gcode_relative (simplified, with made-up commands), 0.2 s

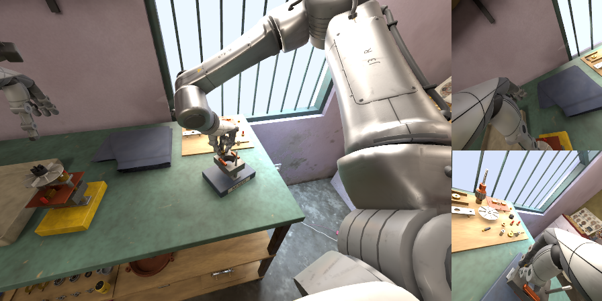R 541 -235 106, -1 -2 -100, 37 -93 2, 5, tips 16 38 134, 25 54 136, 7 64 136, -11 46 60. L 658 190 275, 0 0 -100, -100 0 0, 104, tips 9 10 133, 25 -112 135, 6 -113 135, -11 -113 131. Base. Head -27 41. Camera 131 -38 496, 67 -35 -65, -46 -89 0

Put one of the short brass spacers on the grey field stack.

T1 G91 G1 X0.0 Y0.0 Z0.0 A0.0 B0.0 C0.0 S16.1
T1 M100 (thumb) -1.0 -6.0 -0.1
T1 M100 (index) 0.1 7.1 -0.9
T1 M100 (middle) 0.0 6.2 -1.0
T1 M100 (ring) 0.0 -0.2 2.4
